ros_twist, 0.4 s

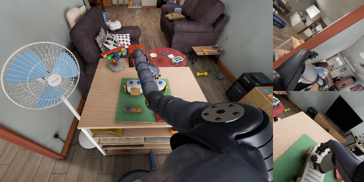R 541 -514 904, 0 0 -100, -59 -81 0, 32, tips 15 23 124, 24 70 126, 7 71 126, -10 40 66, -21 39 60. L 459 419 1292, 52 -84 13, -85 -52 3, 96, tips 15 12 123, 21 -106 124, 4 -106 125, -13 -107 122, -28 -104 102. Base. Head -37 49. Camera 113 -47 1467, 53 -40 -75, -60 -80 0

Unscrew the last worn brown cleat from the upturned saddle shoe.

right_twist: {linear: {x: 0.000, y: -0.002, z: -0.032}, angular: {x: 0.00, y: 0.00, z: 0.00}}
right_gripper: {position: 0.032}
right_thumb: {thumb_x: 0.000, thumb_y: 0.000, thumb_z: 0.000}
right_index: {index_x: 0.000, index_y: 0.000, index_z: 0.000}
right_middle: {middle_x: 0.000, middle_y: 0.000, middle_z: 0.000}
right_ring: {ring_x: 0.000, ring_y: 0.000, ring_z: 0.000}
right_little: {little_x: 0.000, little_y: 0.000, little_z: 0.000}
left_twist: {linear: {x: 0.000, y: 0.000, z: 0.000}, angular: {x: 0.00, y: 0.00, z: 0.00}}
left_gripper: {position: 0.096}
left_thumb: {thumb_x: 0.000, thumb_y: 0.000, thumb_z: 0.000}
left_index: {index_x: 0.000, index_y: 0.000, index_z: 0.000}
left_middle: {middle_x: 0.000, middle_y: 0.000, middle_z: 0.000}
left_ring: {ring_x: 0.000, ring_y: 0.000, ring_z: 0.000}
left_little: {little_x: 0.000, little_y: 0.000, little_z: 0.000}
cmd_vel: {linear: {x: 0.000, y: 0.000}, angular: {z: 0.000}}
head: {pan: 0.00, tilt: 0.00}
